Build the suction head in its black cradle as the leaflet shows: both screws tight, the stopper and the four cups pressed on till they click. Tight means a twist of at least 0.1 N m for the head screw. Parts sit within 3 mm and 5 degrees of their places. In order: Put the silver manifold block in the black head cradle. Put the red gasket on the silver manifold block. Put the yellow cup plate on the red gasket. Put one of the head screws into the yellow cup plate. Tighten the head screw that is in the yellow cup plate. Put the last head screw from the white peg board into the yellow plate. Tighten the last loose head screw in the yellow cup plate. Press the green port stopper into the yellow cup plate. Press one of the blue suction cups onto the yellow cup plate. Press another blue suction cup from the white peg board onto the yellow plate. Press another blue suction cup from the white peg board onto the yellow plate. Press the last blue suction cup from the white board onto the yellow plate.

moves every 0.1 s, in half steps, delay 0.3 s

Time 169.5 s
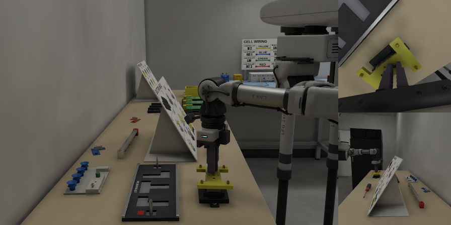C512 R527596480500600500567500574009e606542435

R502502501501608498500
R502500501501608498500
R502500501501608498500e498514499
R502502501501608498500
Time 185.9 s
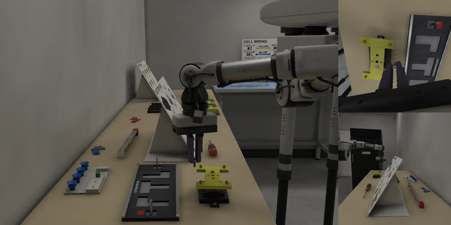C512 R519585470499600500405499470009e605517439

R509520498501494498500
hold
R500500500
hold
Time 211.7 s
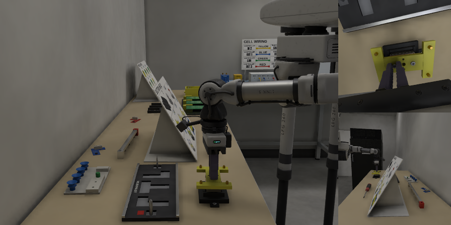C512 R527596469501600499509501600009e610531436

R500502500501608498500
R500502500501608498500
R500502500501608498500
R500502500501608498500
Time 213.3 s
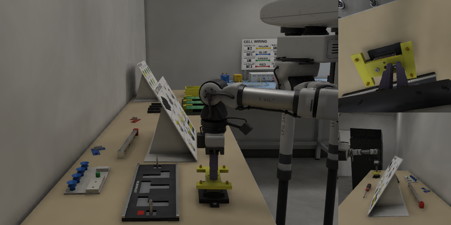C512 R527596469500600500484500401009e610542435

hold
hold
hold
R500500500500474500500e502504499
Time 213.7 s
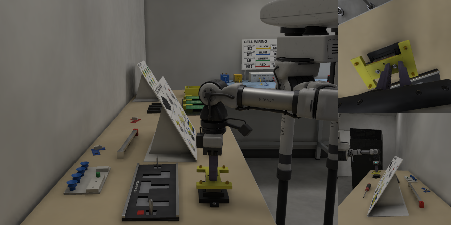C512 R527597469500600500482500402017e610542435

R500500500500432500500
R500500500499402502500
R500498500499392502500
R500498500500390500500
R500500500500390500500
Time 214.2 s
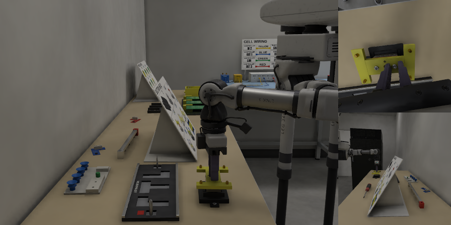C512 R527597469500600500525500403017e610542435

R500500500499392502500
R500498500499392502500
R499500502499390502500
R499500502502390501500
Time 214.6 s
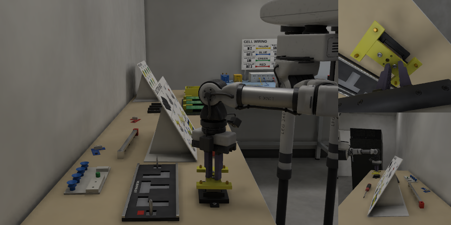C512 R527596469500600499588499453017e610539435

R500500500502392501500
R501500498499392502500e504496501
R500500500499390502500
R500500500499390502500
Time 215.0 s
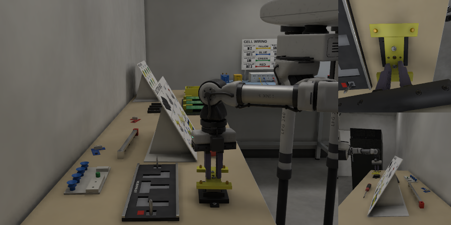C512 R527596469501600500594499533017e610536435

R500500500500392500500
R502500501500392500500
R500500500499390502500
R500500500499390502500
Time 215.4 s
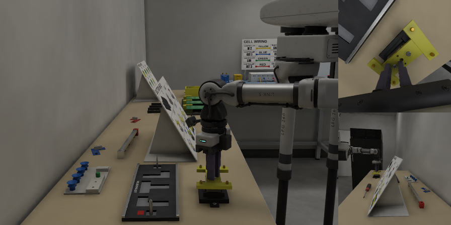C512 R527596469501600499540500592017e610533436

R500502500499416502500
R500504500500460500500
R500504500500490500500
R500506500
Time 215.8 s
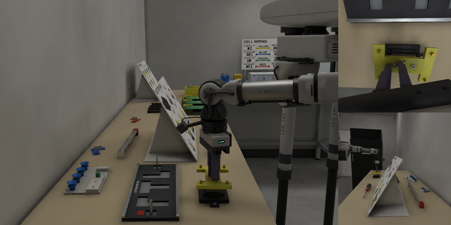C512 R527596469500600499467501594017e611529437

R500500500500500500500
hold
hold
hold
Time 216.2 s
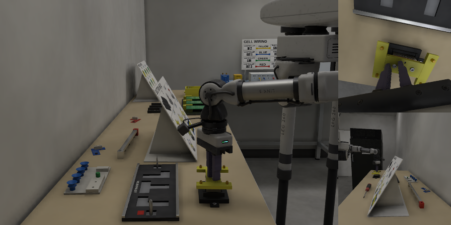C512 R527596469500600500462501592017e611529437

hold
hold
hold
R500500500500502500483
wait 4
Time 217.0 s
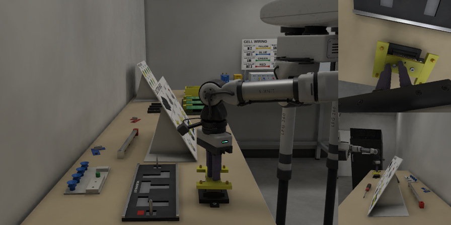C512 R527597469501600499463501593017e611529437

hold
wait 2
R500500500500540500500
R500500500500582500500
R500500500501598498500
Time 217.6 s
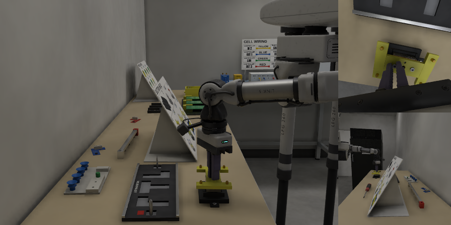C512 R527597469501600499463501593009e611529437

R500500500501600498500
R500500500501600498500
R500500500500598500500
R500500500500598500500
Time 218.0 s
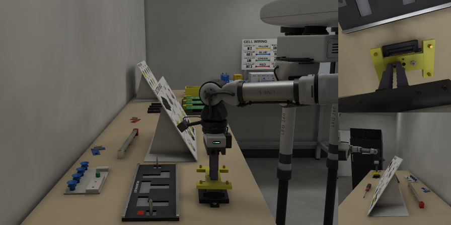C512 R527597469501600499520500598009e611532436

R500500500501600498500e499516498
R500500500501600498500
R499500502500600500500
R499500502500600500500
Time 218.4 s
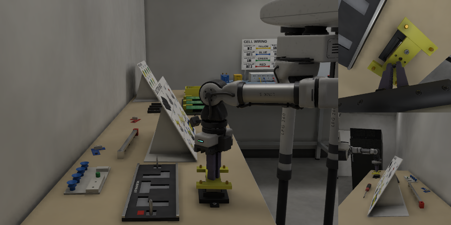C512 R527597469500600500581500559009e611535436

R500500500501600498500
R500500500501598498500
R500500500500596500500e498516499
R502500501498588499500
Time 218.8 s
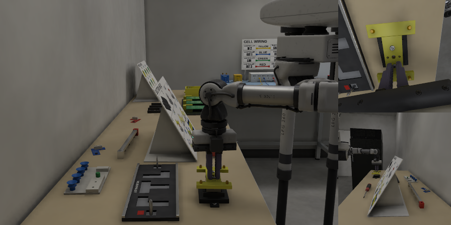C512 R527597469500600500599500487009e611538435

R502500501498580499500
R502500501501574498500
R502500501501574498500
R500500500499574498500
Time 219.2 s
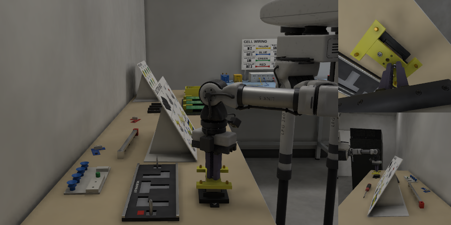C512 R527596469500600499568500427009e611540435

R502500501499574498500
R502500501501574498500
R502500501501568498514e498510499
R502500501500542500507
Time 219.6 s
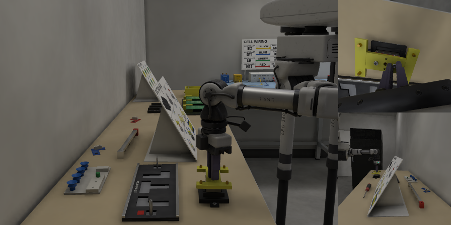C512 R526597469500600499520499402009e610541435

R500500500500516500500
hold
hold
hold
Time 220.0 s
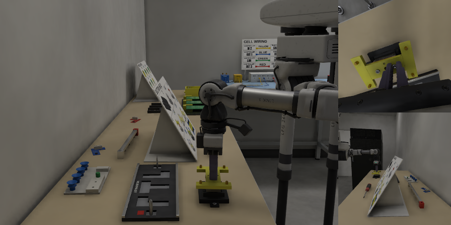C512 R527597469500600500481500402009e610543435

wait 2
R500486500
R500474500500494500500
R500480500500458500500
R500494500500422500500
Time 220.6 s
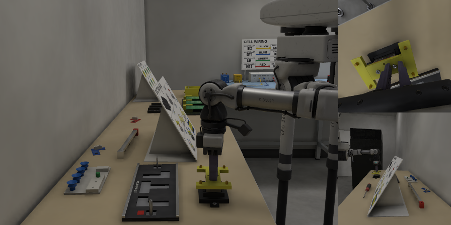C512 R527597469500600500480500402017e610543435

R500500500499406502500
R500500500499402502500
R500500500500402500500
R500500500500402500500
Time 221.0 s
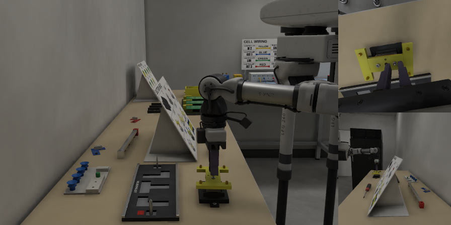C512 R527593469501600500519499402017e610539435

R500500500499402502500
R500500500499402502500e506492500
R500500500501402502500
R500500500501402502500
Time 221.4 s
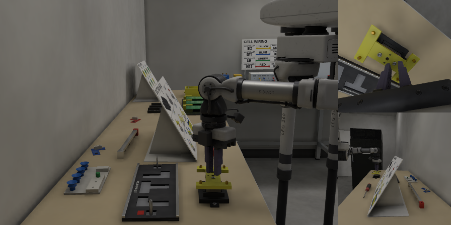C512 R527593469501600499581499441017e610535436

R500500500500402500500
R499500502500402500500
R500500500499402502500
R500496500499408502500
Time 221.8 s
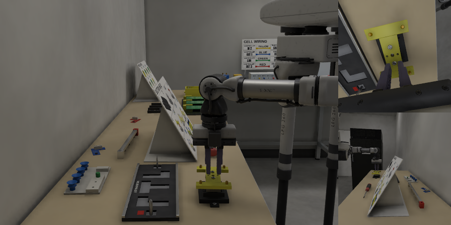C512 R527593469500600499599500511017e611532436

R500480500501442502500
R495464503503476505500
R473464513505488512500
R449474527507486519500
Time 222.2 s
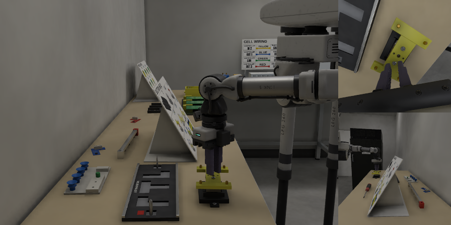C512 R527592469500600499570500571017e611528437

R430484537510482524500
R420488540511480526513
R413492544511478528500
R408494547511478528500
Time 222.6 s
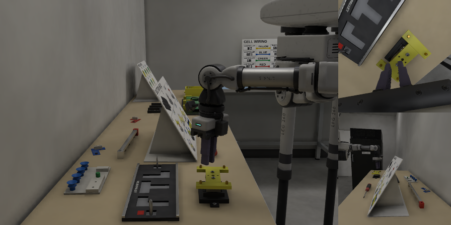C512 R519585473490599503561504579017e608528437

R406492549513478528500
R404492546512478530500
R404492546510478530500
R406490547510478530500e436524505
